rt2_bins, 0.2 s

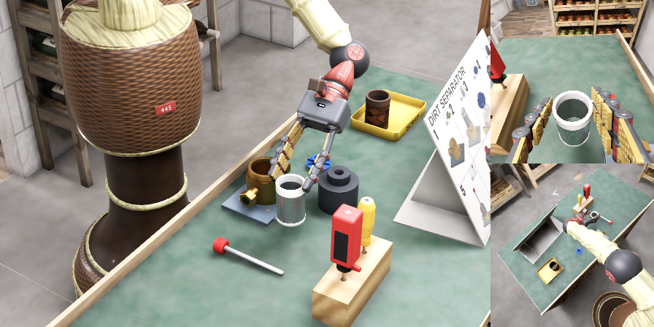R 835 -21 156, 38 -76 -52, -89 -45 -1, 57. Camera 1897 -740 1102, -71 41 -58, 52 85 -3

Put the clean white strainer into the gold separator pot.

0 107 132 149 129 128 153 173
